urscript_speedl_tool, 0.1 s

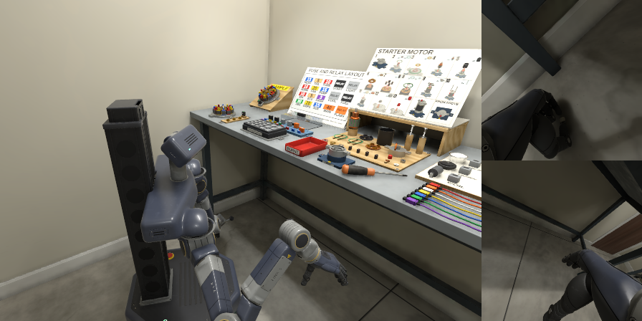R 252 698 632, 0 100 0, 98 0 19, 96, tips 15 -12 123, 21 106 124, 4 106 125, -13 107 122, -28 104 102. L -189 1266 1541, 0 100 0, 48 0 -87, 9, tips 18 -30 106, 18 -65 108, 6 -43 74, -10 -40 66, -21 -39 60. Base. Camera 1267, 0 40 91, 100 1 0

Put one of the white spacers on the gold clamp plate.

speedl(in_tool([0.000, 0.000, 0.000, 0.00, 0.00, 0.00]), a=5) # right
rq_move(0) # right
set_thumb([0.000, 0.000, 0.000]) # right
set_index([0.000, 0.000, 0.000]) # right
set_middle([0.000, 0.000, 0.000]) # right
set_ring([0.000, 0.000, 0.000]) # right
set_little([0.000, 0.000, 0.000]) # right
speedl(in_tool([0.008, -0.002, 0.017, 0.00, 0.00, 0.00]), a=5) # left
rq_move(229) # left
set_thumb([0.000, 0.000, 0.000]) # left
set_index([0.000, 0.000, 0.000]) # left
set_middle([0.000, 0.000, 0.000]) # left
set_ring([0.000, 0.000, 0.000]) # left
set_little([0.000, 0.000, 0.000]) # left
set_base([0.000, 0.000, 0.00])
